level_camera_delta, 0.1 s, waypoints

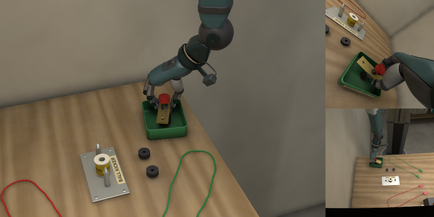R 1 655 878, 1 99 14, -100 0 10, 23, tips 15 28 124, 24 66 125, 6 66 125. Base. Camera 1567, 0 61 79, 100 1 0

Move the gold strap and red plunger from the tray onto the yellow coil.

R500484500500500500486t502517495i499492498m500492497 B500500500
